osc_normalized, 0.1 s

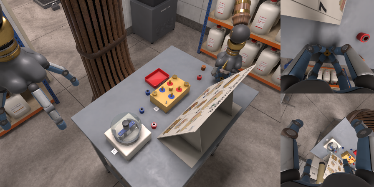R 412 -628 372, 0 0 -100, 10 99 0, 195, tips 0 -110 179, 109 0 179, 0 109 179, -109 0 179. L 709 150 18, 0 0 -100, -65 -76 0, 19, tips 0 20 178, 20 1 178, 0 -19 178, -18 0 178. Base. Camera 868 -687 816, -43 46 -78, 76 65 -5

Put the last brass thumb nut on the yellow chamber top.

[0.000, 0.000, 0.000, 0.000, 0.000, 0.000, -1.00, 0.000, 0.000, 0.000, 0.000, 0.000, 0.000, 0.000, 0.000, 0.000, 0.000, 0.000, 0.000, -0.004, 0.003, 0.025, 0.000, 0.000, 0.000, 0.96, 0.000, 0.000, 0.000, 0.000, 0.000, 0.000, 0.000, 0.000, 0.000, 0.000, 0.000, 0.000, 0.000, 0.000, 0.000]
